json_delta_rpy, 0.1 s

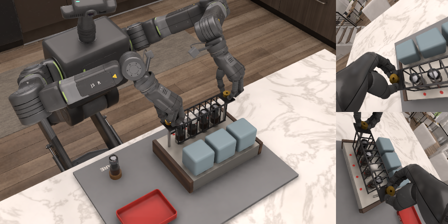R 529 -11 186, -1 -1 -100, 82 58 -1, 17, tips 16 29 124, 23 61 125, 6 61 125, -9 40 59, -21 39 53. L 553 218 185, -1 -1 -100, -98 -19 1, 16, tips 13 -29 124, 24 -61 125, 6 -60 125, -9 -40 60, -21 -40 54. Base. Camera 1252 -613 1076, -57 47 -67, 64 77 -1

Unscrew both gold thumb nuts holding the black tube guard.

{"right": {"rotation": {"roll": 0.0, "pitch": -0.4, "yaw": 10.9}, "grip": 0.02}, "left": {"position": {"x": -0.8, "y": 0.1, "z": 0.8}, "rotation": {"roll": 0.1, "pitch": 0.0, "yaw": 10.8}, "grip": 0.02, "thumb": {"thumb_x": 1.6, "thumb_y": -0.3, "thumb_z": -0.2}, "ring": {"ring_x": -0.9, "ring_y": -0.9, "ring_z": -1.4}, "little": {"little_x": -0.3, "little_y": -0.8, "little_z": -1.1}}}
